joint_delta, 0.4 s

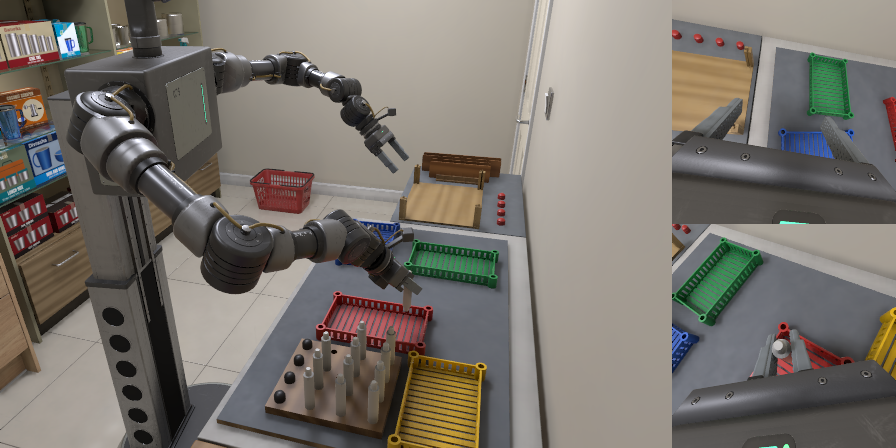R joints 62 31 -83 87 -30 -28 -95, 666 -117 129, 58 40 -71, 56 -83 0, 18. L joints 77 68 -89 107 -36 -22 -79, 614 399 244, 68 -18 -71, -25 -97 0, 110. Torso joints 882. Base. Camera 636 -1120 781, -13 89 -45, 99 14 -1

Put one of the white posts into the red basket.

R534403490323496618428482 L500500500502500499501500 B500500500
